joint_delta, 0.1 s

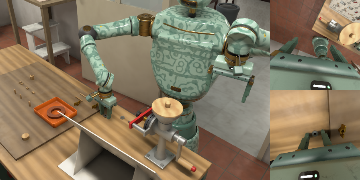R joints 93 50 -109 105 -122 81 48, 457 -257 13, 0 0 -100, -26 -97 0, 40. L joints 127 38 -95 73 163 -140 92, 528 266 379, 0 0 -100, 0 -100 0, 110. Torso joints 328. Base. Camera 1316 300 879, -74 -35 -57, -45 89 4

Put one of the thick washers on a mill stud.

R499500500500500499500460 B500500500
